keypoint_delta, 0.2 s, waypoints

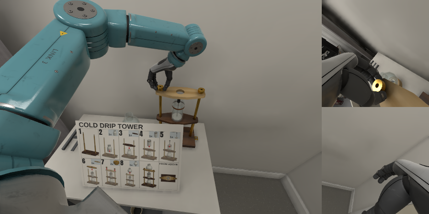R 706 254 107, 0 100 0, 55 0 84, 86, tips 15 -4 124, 24 97 126, 6 97 125. L -1 311 471, 0 100 0, 95 0 -33, 21, tips 15 -29 124, 24 -66 125, 7 -65 125. Base. Head 33 42. Camera 651, 0 67 74, 100 0 0

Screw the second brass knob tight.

R500500500497500496502500504t500499500i500501500m500500500 L498500500483500496521500503t501492498i499505499m500504499 E499500
